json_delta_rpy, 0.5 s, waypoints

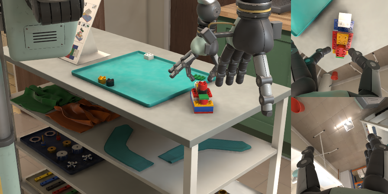R 383 -552 344, 0 0 -100, 0 100 0, 126, tips 0 -75 145, 23 74 147, 0 74 147, -23 74 147. L 576 98 109, -6 3 -100, 97 -25 -6, 42, tips 0 31 145, 23 -103 129, 0 -29 147, -23 -102 129. Base. Camera -42 -1297 702, 26 88 -40, 96 -29 -1

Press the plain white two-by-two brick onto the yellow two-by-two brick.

{"right": {"position": {"x": -0.2, "y": 1.5, "z": 0.8}, "rotation": {"roll": -0.1, "pitch": 0.0, "yaw": 0.0}}, "left": {"position": {"x": -5.0, "y": 140.4, "z": -3.7}, "rotation": {"roll": -0.1, "pitch": -0.1, "yaw": 32.1}, "thumb": {"thumb_x": 0.0, "thumb_y": -0.5, "thumb_z": 0.5}, "index": {"index_x": 0.0, "index_y": 0.7, "index_z": 0.0}, "middle": {"middle_x": 0.0, "middle_y": 0.3, "middle_z": 0.0}, "ring": {"ring_x": 0.0, "ring_y": -0.1, "ring_z": -0.1}}}
